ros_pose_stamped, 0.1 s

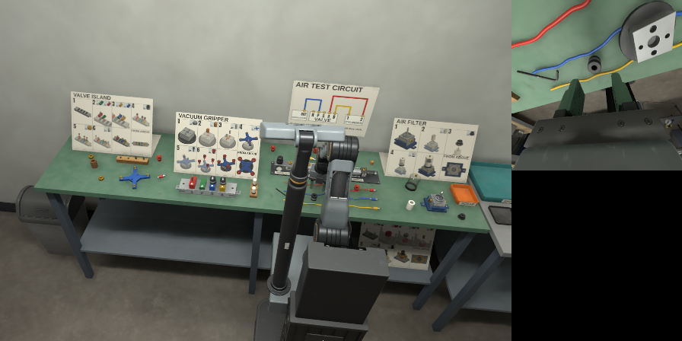R 463 6 93, -1 1 -100, -18 -98 -1, 46. Base. Camera -792 256 1323, 73 3 -68, 9 -99 5
pose: {position: {x: 0.4630, y: 0.0062, z: 0.0934}, orientation: {x: -0.996, y: 0.090, z: 0.004, w: 0.004}}
gripper: {position: 0.0460}
base: {forward: 0.0000, left: 0.0000, turn_left: 0.000}

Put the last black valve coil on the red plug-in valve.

pose: {position: {x: 0.4629, y: 0.0064, z: 0.0674}, orientation: {x: -0.995, y: 0.098, z: 0.000, w: 0.001}}
base: {forward: -0.0002, left: 0.0000, turn_left: 0.000}
